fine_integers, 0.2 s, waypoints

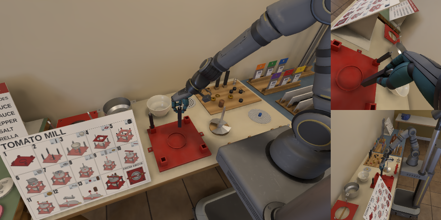R 384 244 954, 0 -1 -100, 44 90 -1, 4, tips 13 27 104, 13 50 105, 6 37 53. Base. Camera -64 422 1409, 71 -18 -68, -31 -95 -6
38358,24362,95352,7132,30536,-120,427,1272,2684,10437,1333,5037,10523,583,3706,5307,0,0,0

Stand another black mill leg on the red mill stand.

33649,29672,94693,4174,31087,10,0,1361,3791,10099,1484,4035,10186,578,3707,5296,85,-53,3
